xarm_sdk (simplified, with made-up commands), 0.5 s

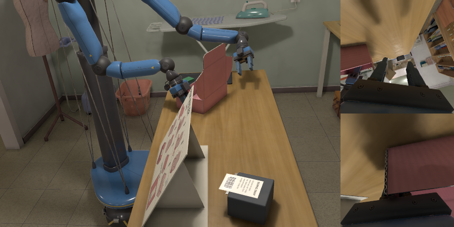R 551 2 23, 52 2 -85, -5 100 -1, 13. L 667 321 113, 49 -73 -48, 85 27 46, 52. Base. Camera 1410 -1092 749, -59 65 -48, 77 63 -10
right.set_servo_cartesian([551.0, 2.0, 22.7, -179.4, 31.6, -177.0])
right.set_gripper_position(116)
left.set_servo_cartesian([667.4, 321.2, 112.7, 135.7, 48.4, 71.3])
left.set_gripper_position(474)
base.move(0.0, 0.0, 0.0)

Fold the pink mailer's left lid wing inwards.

right.set_servo_cartesian([551.0, 0.9, 9.4, -178.8, 32.0, -177.2])
right.set_gripper_position(30)
left.set_servo_cartesian([653.0, 294.0, 114.7, 162.1, 54.6, 91.9])
